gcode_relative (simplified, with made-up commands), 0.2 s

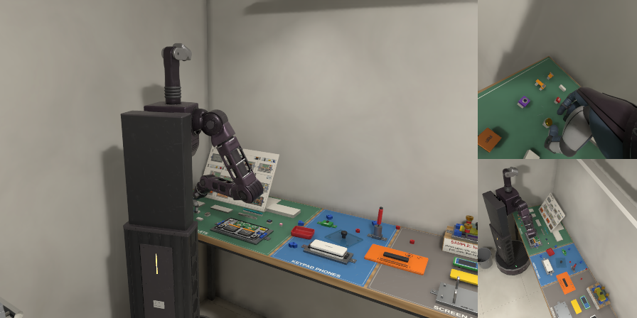R 246 17 15, 2 3 -100, 35 94 4, 12, tips 14 22 90, 14 57 92, 6 37 62, -9 34 55, -18 33 50. Base. Camera -1351 -612 754, 94 23 -27, 24 -97 1

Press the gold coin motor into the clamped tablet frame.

G91 G1 X-0.2 Y0.8 Z-0.2 A-0.2 B-0.1 C0.4 S11.2
